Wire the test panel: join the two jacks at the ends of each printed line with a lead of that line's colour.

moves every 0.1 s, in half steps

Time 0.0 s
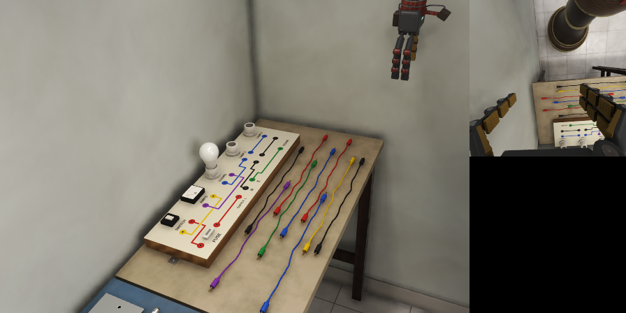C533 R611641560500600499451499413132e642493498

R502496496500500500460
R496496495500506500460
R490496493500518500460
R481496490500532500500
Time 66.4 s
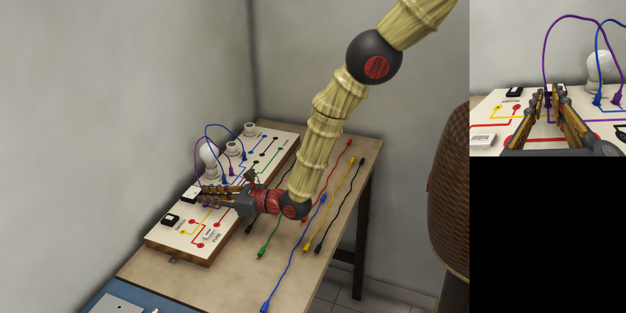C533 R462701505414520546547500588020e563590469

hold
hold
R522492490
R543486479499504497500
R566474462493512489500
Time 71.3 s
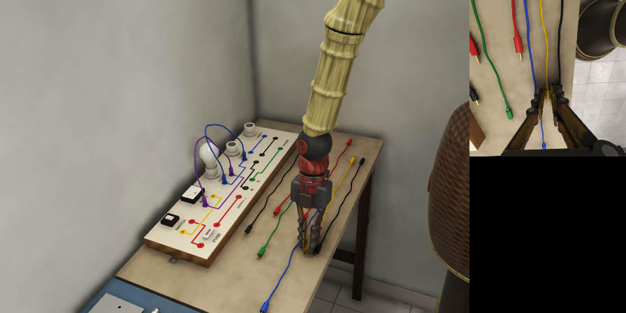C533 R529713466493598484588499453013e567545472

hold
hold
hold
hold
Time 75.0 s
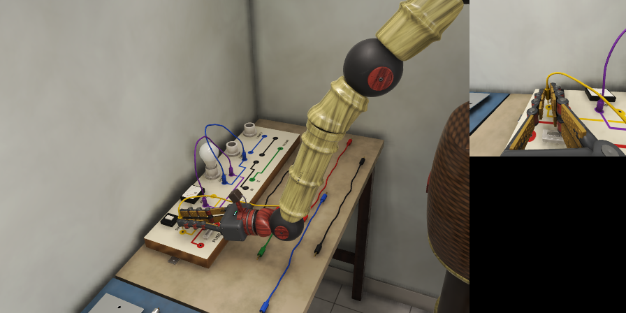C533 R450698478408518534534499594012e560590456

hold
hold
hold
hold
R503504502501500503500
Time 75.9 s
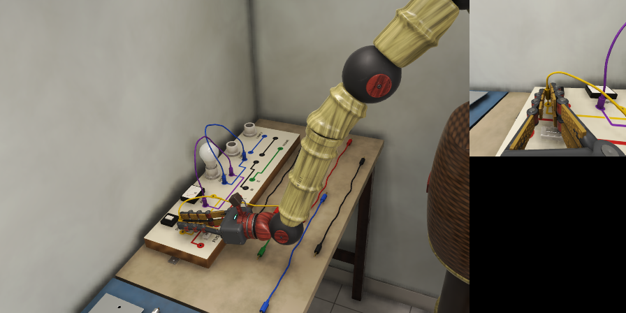C533 R450701478407517534534499594012e559594456

R502504501
R502502501
R502500501
R503498502
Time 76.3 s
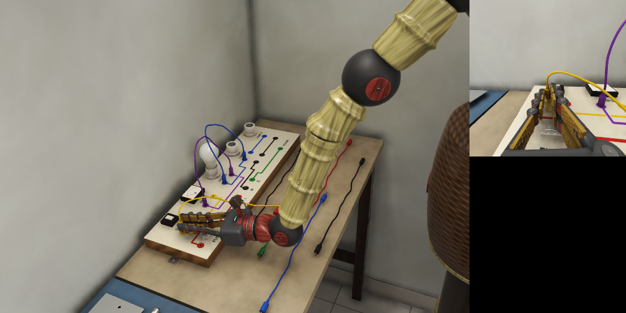C533 R450702478407517534534499594012e559595456

R506498501e514518499
R504502500
R504506500
R504506500
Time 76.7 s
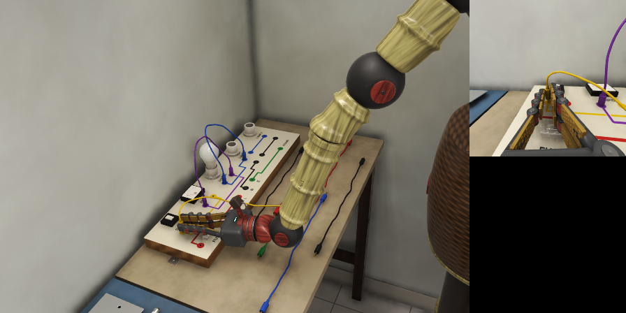C533 R450702478407516534534499594012e561597456

hold
hold
R503500502
R502496501498500499510
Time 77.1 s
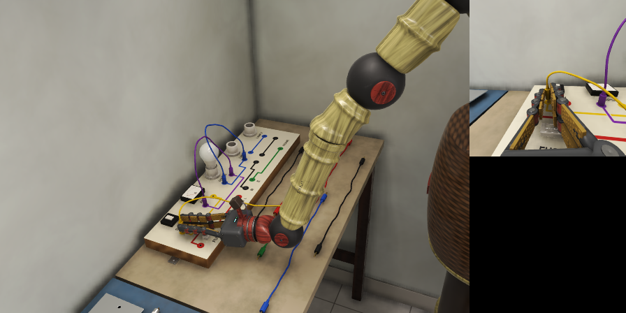C533 R450702478407516534534499594012e561597456

R502496501498500499507
hold
hold
hold
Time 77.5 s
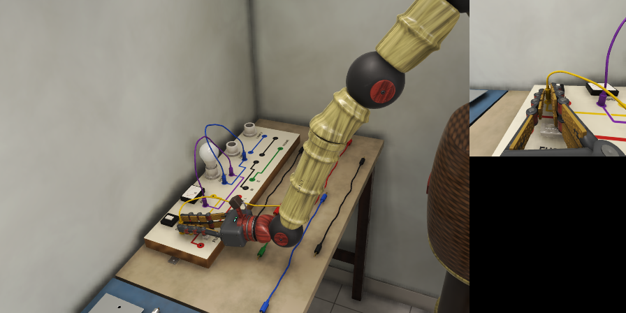C533 R450702478407517534534500594017e561597456

hold
hold
R501486503
R497478505499500497500
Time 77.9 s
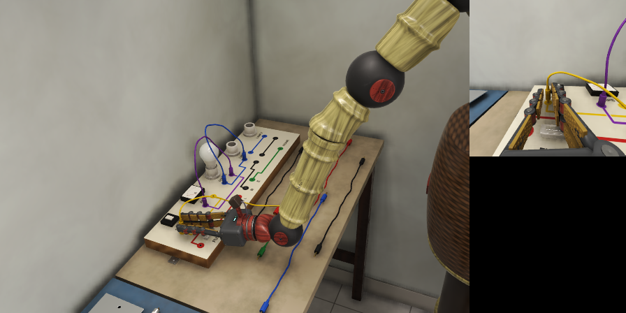C533 R450701478407517534534500594019e561596456

R494470506499500495500
R494472506497500494500
hold
hold
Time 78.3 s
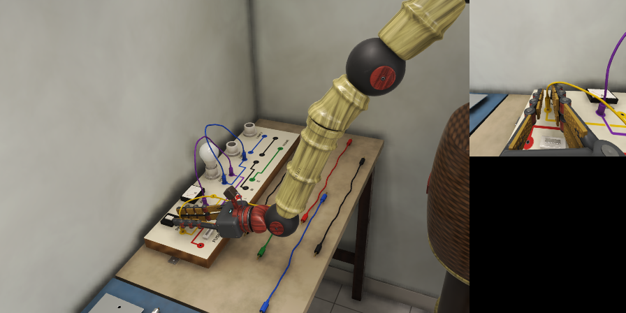C533 R448698479408521534534500594019e561590457

hold
R502494501500500500488
hold
hold
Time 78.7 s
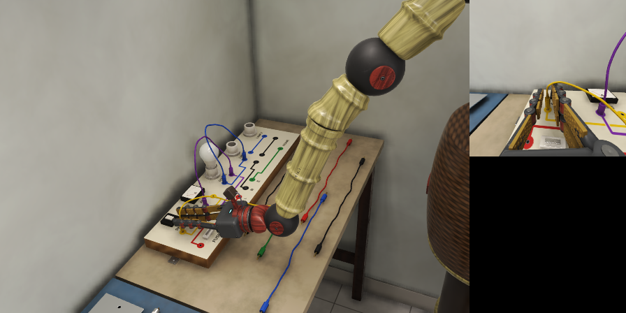C533 R448698479408521534534500594019e561590457

R503496499
hold
hold
hold
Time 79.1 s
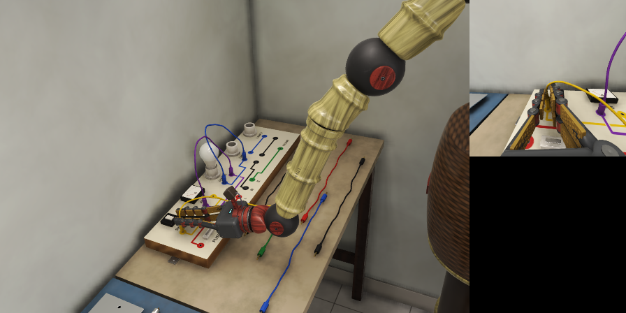C533 R448698479408521534534500594010e561590457

hold
hold
R504506500
R507516500
R509530501500500500500
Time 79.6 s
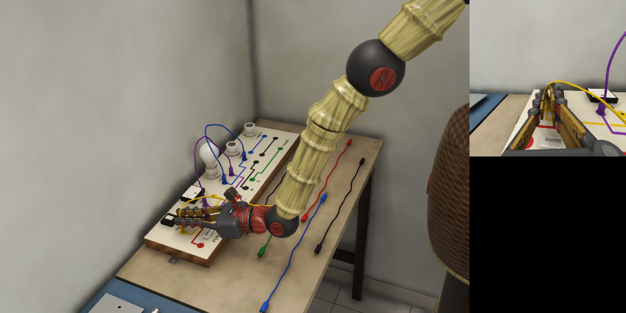C533 R449698479408520534535500594009e561591457

R510538499
R513544498
R515546497
R516542500
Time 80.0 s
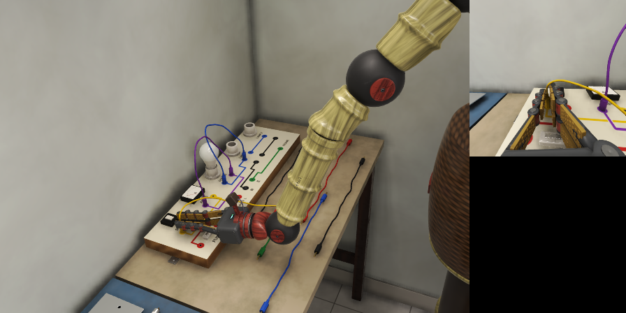C533 R448701479408516534535500594009e560597457

hold
hold
R509520501
R504502500497500489511
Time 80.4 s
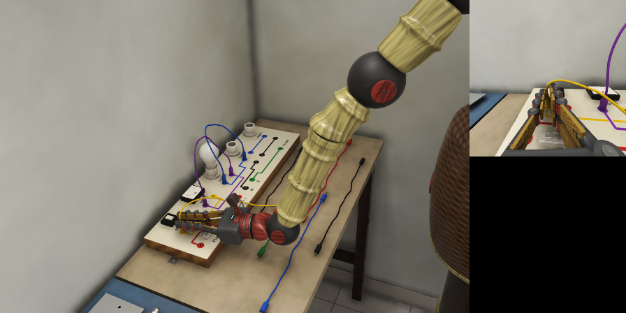C533 R448701479408516534535500594009e560597457

R504498500
R504498500
hold
hold
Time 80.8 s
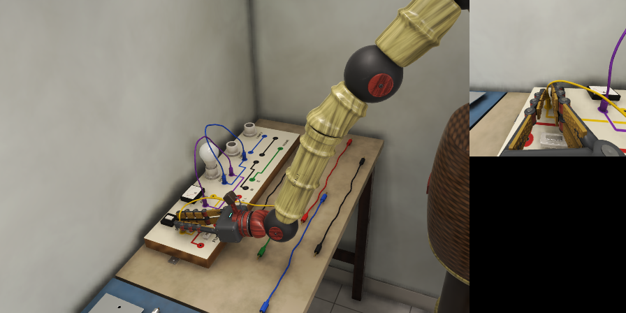C533 R448700479408520534535499594020e560594457

hold
hold
hold
R527494493497500501505
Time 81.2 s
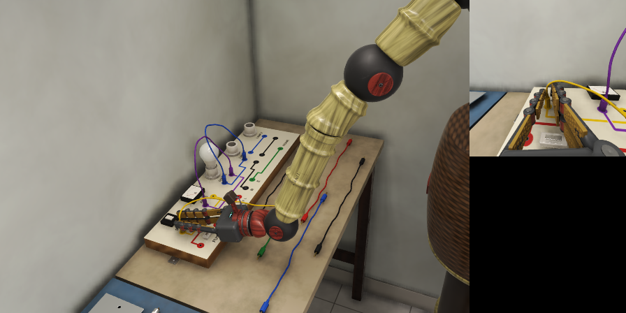C533 R448700479408520534535499594020e560593457

R550488485491504499500
R571478481471514502500
R576468484450526503500
R577470487437534505500
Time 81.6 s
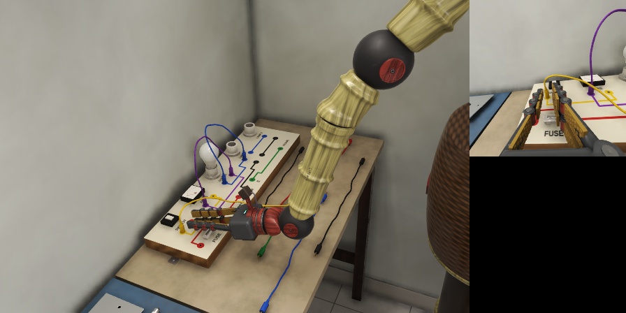C533 R460698476411527538543516589022e565583453

R568470491433538507500
R561474494432542509500
R557474498433546512500
R555474497435548513500
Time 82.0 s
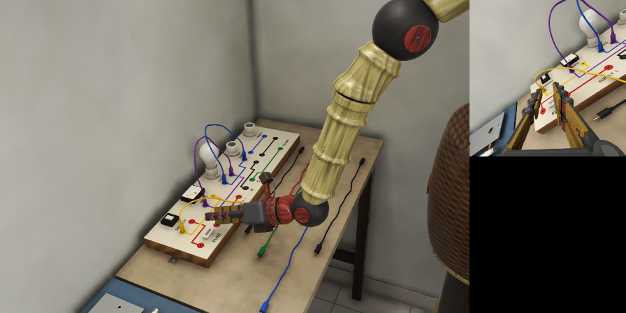C533 R473693475421541545561554557025e571568449

R554474499436550514500
R551474500438554515500
R550476501440558516500
R548478505443560518500
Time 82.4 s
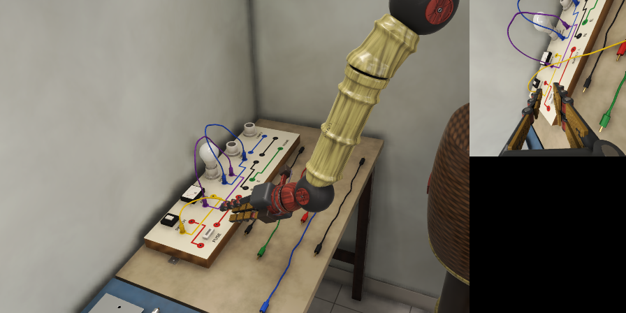C533 R483688474434555551566575505025e577557447

R546480508444562521500
R545480510446564522500
R544480512448568521500
R542482515452570523500
